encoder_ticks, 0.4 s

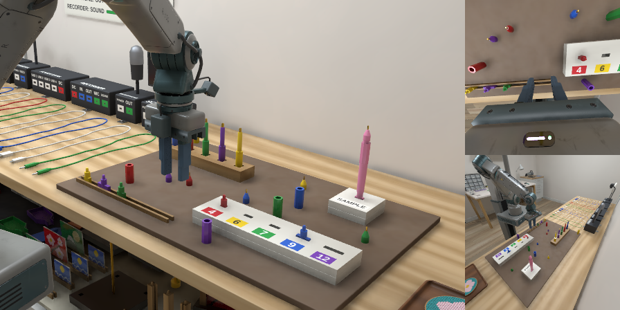R joints -93 -38 -107 121 -45 56 25, 412 -206 893, -1 0 -100, -22 -97 0, 34. Torso joints 447. Camera -398 -722 1281, 84 41 -35, 45 -89 3
990,1615,835,3425,1532,2691,2327,34,447

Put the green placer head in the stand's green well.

912,1665,851,3526,1547,2619,2468,34,447
